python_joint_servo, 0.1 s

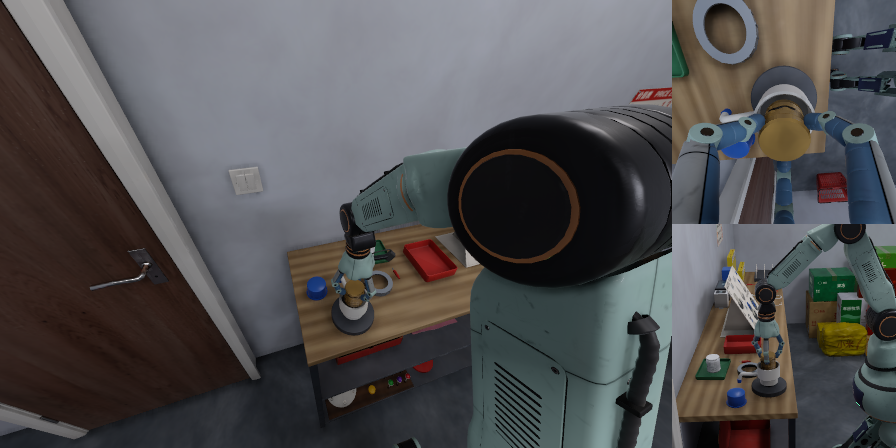R joints -2 11 114 0 47 -141, 405 11 137, -1 0 -100, -80 60 1, 50, tips 0 -32 146, 29 17 146, -29 16 146. Torso joints 265. Base. Camera 55 183 677, 75 -25 -62, -31 -95 0
arm.servo_j([-0.028, 0.190, 1.998, -0.007, 0.815, -2.468])
arm.gripper.move(0.050)
arm.move_thumb(0.000, -0.032, 0.146)
arm.move_index(0.029, 0.017, 0.146)
arm.move_middle(-0.029, 0.016, 0.146)
torso.move(0.265)
base.move(0.000, 0.000, 0.000)

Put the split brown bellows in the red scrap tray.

arm.servo_j([-0.003, 0.156, 1.957, -0.001, 0.889, -2.496])
arm.gripper.move(0.035)
arm.move_thumb(0.000, -0.017, 0.140)
arm.move_index(0.008, 0.005, 0.138)
arm.move_middle(-0.009, 0.005, 0.138)
